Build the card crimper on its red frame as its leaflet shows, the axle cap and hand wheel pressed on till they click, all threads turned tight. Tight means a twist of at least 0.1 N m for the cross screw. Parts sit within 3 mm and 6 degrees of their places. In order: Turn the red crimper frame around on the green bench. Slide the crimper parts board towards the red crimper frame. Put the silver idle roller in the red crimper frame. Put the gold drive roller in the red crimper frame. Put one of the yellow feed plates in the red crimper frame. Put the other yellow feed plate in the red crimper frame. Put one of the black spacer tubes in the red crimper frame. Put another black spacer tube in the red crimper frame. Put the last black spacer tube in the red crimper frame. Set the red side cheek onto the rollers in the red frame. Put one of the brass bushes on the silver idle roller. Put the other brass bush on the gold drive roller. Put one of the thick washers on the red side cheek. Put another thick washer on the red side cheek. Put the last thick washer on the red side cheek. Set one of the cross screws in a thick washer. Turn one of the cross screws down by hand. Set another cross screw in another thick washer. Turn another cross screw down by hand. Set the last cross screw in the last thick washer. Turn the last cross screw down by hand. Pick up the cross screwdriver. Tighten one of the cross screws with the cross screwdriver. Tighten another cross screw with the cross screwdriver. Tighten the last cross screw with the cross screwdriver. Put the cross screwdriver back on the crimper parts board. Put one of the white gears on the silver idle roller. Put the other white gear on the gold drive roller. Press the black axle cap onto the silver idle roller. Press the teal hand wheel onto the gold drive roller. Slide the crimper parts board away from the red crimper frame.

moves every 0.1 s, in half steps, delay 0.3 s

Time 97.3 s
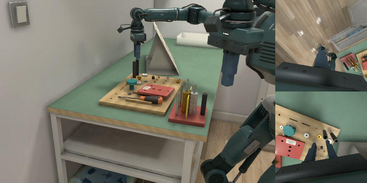C522 R497591590501600498476502597031e571536602 L551552392500600500453500588000e612518354

hold
hold
R500500500
R500504500
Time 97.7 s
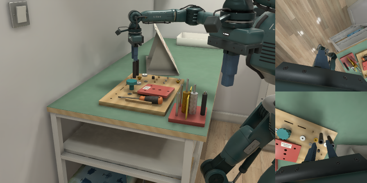C522 R495593593500600499476501597031e569537600 L551552392500600500453500588000e612518354

R500526500
R500546500
R500538500
R500520498
hold
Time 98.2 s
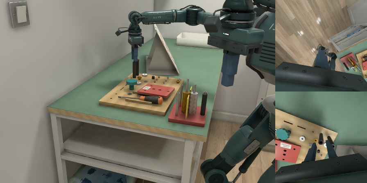C522 R495596593500600499476500597031e569538600 L551552392500600500453500588000e612518354

hold
R500500500500500500479
hold
hold
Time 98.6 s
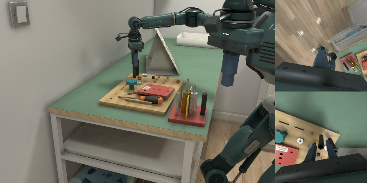C522 R495601592500600499476500597031e569540600 L551552392500600500453500588000e612518354

hold
hold
R500500500500500500492
hold
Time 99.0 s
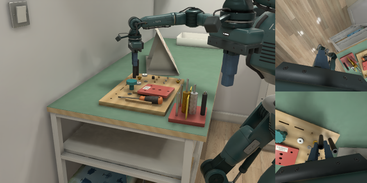C522 R495601592500600499476500597018e569540600 L551552392500600500453500588000e612518354

hold
R500462500
R500426498
R510426477500492500500
R520450452500482500500
R529470427500472500500
R538480410500466498500
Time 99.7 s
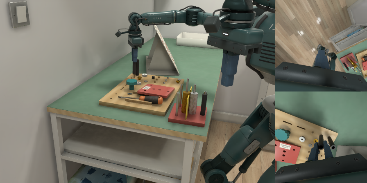C522 R495593592500600499476501597018e569538601 L551552392500600500453500588000e612518354

R539484404500466498500e502490500
R539486402498464500500e496490496
R539486404498464500500e491490493
R541486404498464498500
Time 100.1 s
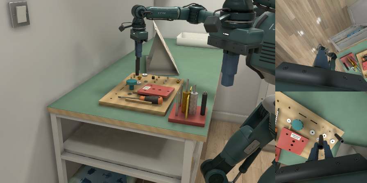C522 R501585578500600500458500591018e572536602 L551552392500600500453500588000e612518354

R541486402500464498500
R539486402500464500500
R539486404498464500500
R539486404498466498500
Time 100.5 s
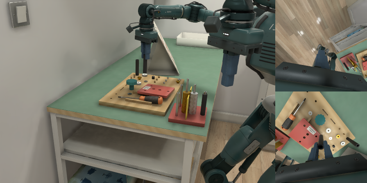C522 R509582557500600499435500576018e570534601 L551552392500600500453500588000e612518354

R539486404500466500500e462480461
R541486404500464500500
R539486404500464500500
R539486404498464498500
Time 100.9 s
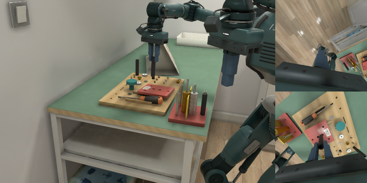C522 R518579535500600499417500556018e563532595 L551551392500600500453500588000e612518354

R539486404498466498500
R539486404500464500500e462476433
R539486404500464500500
R539488406500466500500
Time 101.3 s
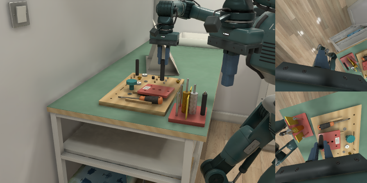C522 R526576514500600500405500532018e554528584 L551552392500600500453500588000e612518354

R533500421498472500500
R525514441498478500500
R513516469498488500500
R503512490
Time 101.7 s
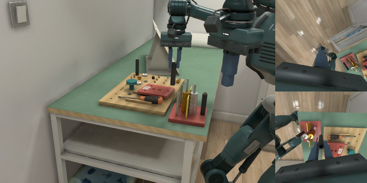C522 R535573493500600500400500506018e546523567 L551552392500600500453500588000e612518354

R500508500
hold
hold
hold
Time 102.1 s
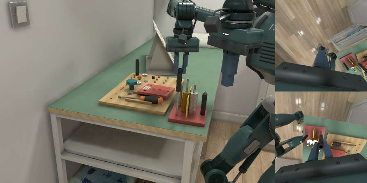C522 R538576485500600499400500495018e543524560 L551552392500600500453500588000e612518354

hold
R500502500
R500504500
R500508500
R500508500
R500508500
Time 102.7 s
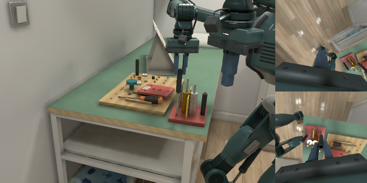C522 R538576485500600499400500495018e543524560 L551552392500600500453500588000e612518354

R500508500
R500508500
R500506500
hold
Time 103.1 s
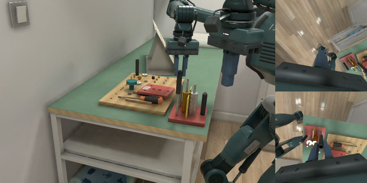C522 R538578485500600499400500495018e543525560 L551552392500600500453500588000e612518354

hold
hold
R500528500
R500554500
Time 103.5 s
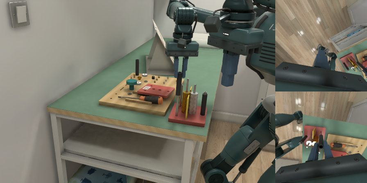C522 R538579485500600499400500496018e543526560 L551552392500600500453500588000e612518354

R500566500
R500564500
R502564500
R502558500
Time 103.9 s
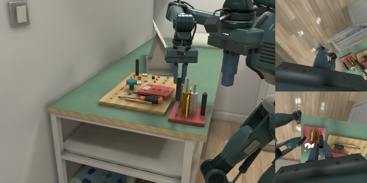C522 R538587485500600499400500496018e542529560 L551552392500600500453500588000e612518354

R500540500
R500522500500500500514
R500510500
hold
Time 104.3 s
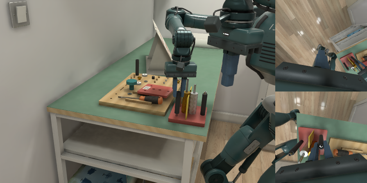C522 R538600485500600499400500495018e541536560 L551552392500600500453500588000e612518354

hold
R500494500e500492502
R500468500e502476502
R498440502
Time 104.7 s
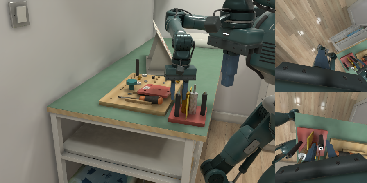C522 R538602485500600499400500496032e541538560 L551552392500600500453500588000e612518354

R497426510
R492426525
R479448558
R468476587
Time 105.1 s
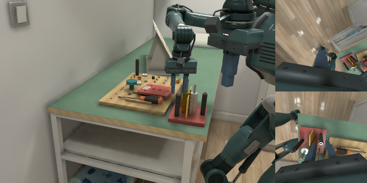C522 R538593486500600499400500496032e541533560 L551552392500600500453500588000e612518354

R465492604500498498500
R466496606
R465498604e551506578
R463498604
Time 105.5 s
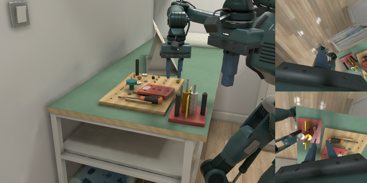C522 R533584500500600499400500495032e546529571 L551552392500600500453500588000e612518354

R463498604
R463498604
R463498604
R463498604
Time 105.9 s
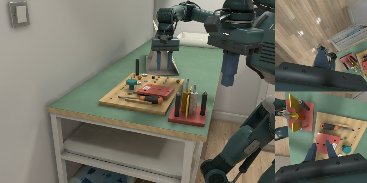C522 R526583523500600498400500495032e558532589 L551552392500600500453500588000e612518354

R464498606502498500500
R463496604
R463496604
R463498604e526498516
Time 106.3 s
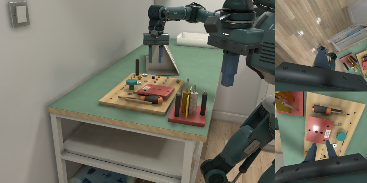C522 R518583546500600499400500494032e568535599 L551552392500600500453500588000e612518354

R463498604
R463496604
R464498606
R463500604
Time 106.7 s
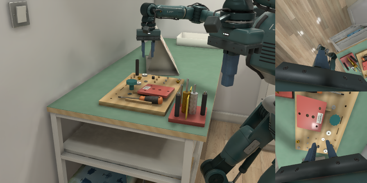C522 R510582569500600499400500494032e575536604 L551552392500600500453500588000e612518354

R465504602
R467516594502498502500
R478544562
R488564527
